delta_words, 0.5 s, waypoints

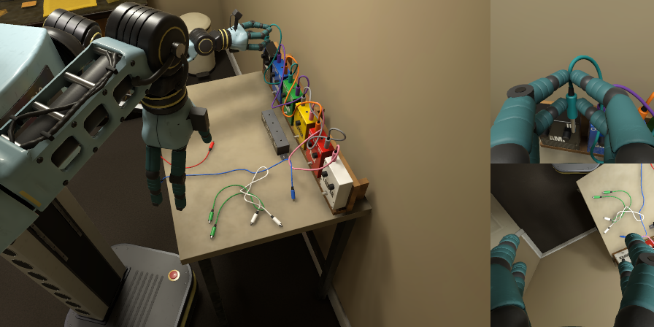R -115 443 354, 0 100 0, 23 0 97, 112, tips 19 -66 131, 19 66 131, -19 66 131, -19 -66 131. L 40 665 1067, 89 18 41, 41 4 -91, 0, tips 18 5 132, 19 -10 132, -19 -12 131, -19 12 131. Base. Camera 888, -3 78 62, 100 4 0

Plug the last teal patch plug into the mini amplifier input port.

R right 0 tipaway 0 L right 26 down 10 away 11 tipaway 7 ccw 2 tipright 13t500482490i500525487m500520490r500479490 B500499500
